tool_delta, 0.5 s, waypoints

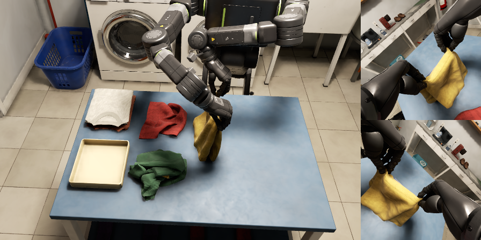R 143 854 798, 0 100 3, 98 0 17, 0, tips 12 49 122, 23 59 127, 3 51 127, -12 47 122, -27 49 109. L 150 854 940, -7 99 -14, -90 0 43, 0, tips 18 -40 125, 22 -55 127, 5 -52 125, -13 -47 121, -28 -49 109. Base. Camera 1034, 1 73 69, 100 -2 0

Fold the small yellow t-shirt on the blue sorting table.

R489546539500500500500t510539473i497472486m503483490l500500500 L476457535500500500500t504455471i496533482m501512494r500500500l500500500 B500500500
